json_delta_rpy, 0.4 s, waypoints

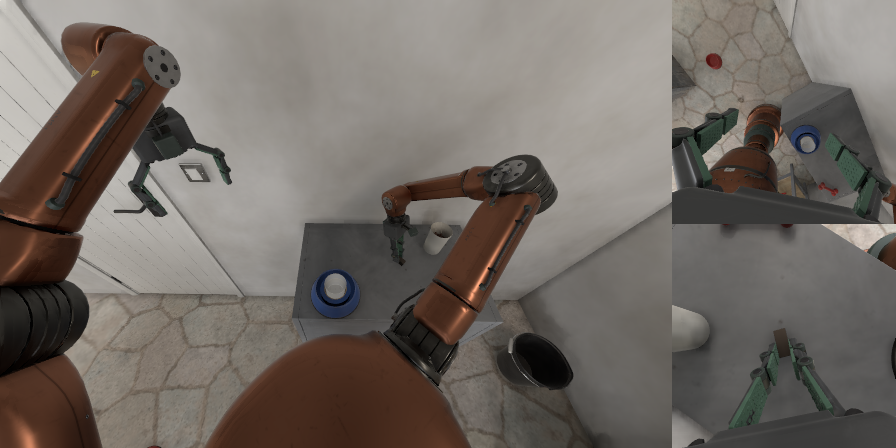R 253 -582 43, -32 5 -95, -5 100 6, 19. L 575 -92 469, 0 0 -100, 0 -100 0, 138. Camera 72 -55 825, 47 -45 -76, -69 -72 0

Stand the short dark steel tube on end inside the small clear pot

{"right": {"position": {"x": 67.2, "y": 51.8, "z": 20.2}, "rotation": {"roll": 9.1, "pitch": -26.0, "yaw": 9.4}, "grip": 0.00}, "left": {"position": {"x": 0.3, "y": 0.2, "z": -0.2}, "rotation": {"roll": -0.1, "pitch": 0.0, "yaw": 0.0}}}
